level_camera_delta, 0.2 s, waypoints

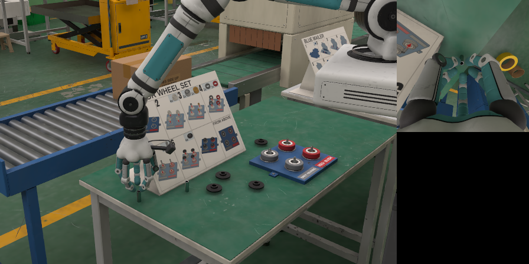R -165 663 1182, 1 100 0, -90 0 -44, 26, tips 0 -21 147, 20 -6 147, 12 17 146, -12 17 147, -20 -6 147. Base. Camera 722, 0 39 92, 100 -1 0

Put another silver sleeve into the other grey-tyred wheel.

R500502502500500501501t500500500i501499500m500500500r500500500l500500500 B500500500
